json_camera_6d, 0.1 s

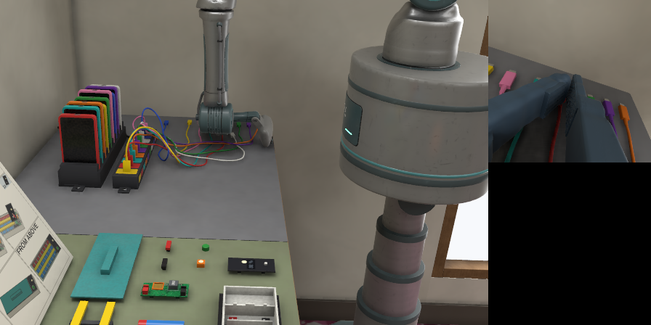R -54 -127 1559, 5 -8 100, 100 -3 -5, 2. Base. Camera 539, 4 -91 -40
{"arm": {"position": [-0.054, -0.127, 1.559], "rotation": [-0.031, -0.996, -0.082, 0.998, -0.027, -0.051], "gripper": 0.002}, "base": [0.000, 0.000, 0.000]}

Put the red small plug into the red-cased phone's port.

{"arm": {"position": [-0.053, -0.125, 1.560], "rotation": [-0.041, -0.996, -0.078, 0.998, -0.037, -0.054], "gripper": 0.000}, "base": [0.000, 0.000, 0.000]}
